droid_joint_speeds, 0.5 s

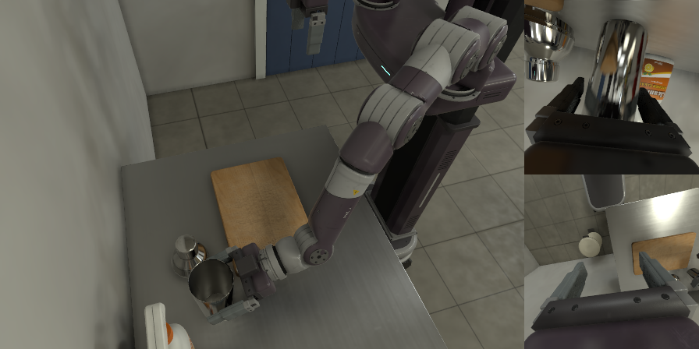R joints -35 11 5 109 0 55 35, 350 12 321, 0 0 -100, 0 100 0, 94. L joints 31 74 21 54 -39 -46 21, 683 451 88, 95 5 -31, -6 100 -1, 94. Torso joints 850. Camera 665 755 823, -17 -59 -79, -96 27 0

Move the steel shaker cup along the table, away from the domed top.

[0.00, 0.00, 0.00, 0.00, 0.00, 0.00, 0.00, 0.00, 0.00, 0.00, 0.01, 0.00, 0.01, 0.00, -0.02, 0.25, 0.000]
